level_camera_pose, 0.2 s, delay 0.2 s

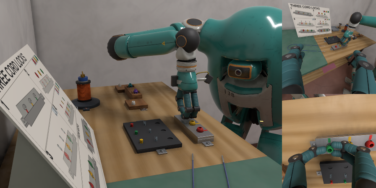R 133 314 795, 0 100 0, 23 0 -97, 9, tips 0 -14 130, 12 13 131, -12 12 130. L 383 122 549, -91 33 26, 24 -8 97, 126, tips 0 75 145, 12 -74 147, -12 -74 147. Base. Camera 338, 0 29 96, 100 2 0
R533578449500600500523500403009t500500500i500500500m500500500 L596530387409533526524492597126t500500500i500500500m500500500 B500500500

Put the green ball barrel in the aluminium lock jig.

R533580449500600500523500403006t500501499i500499499m500499500
